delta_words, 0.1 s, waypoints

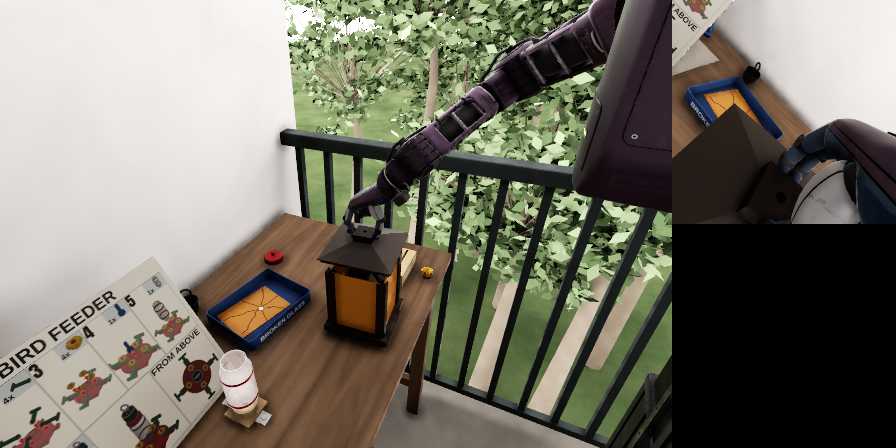R 44 445 674, 0 100 0, -92 0 38, 34, tips 12 15 104, 20 61 105, 5 62 105, -8 35 47, -18 35 43. Base. Camera 1450, -2 53 85, 100 4 0

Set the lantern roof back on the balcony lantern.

R down 2 cw 1 close 15t504537486i498481495m499482493r500500500l500500500 B500500500
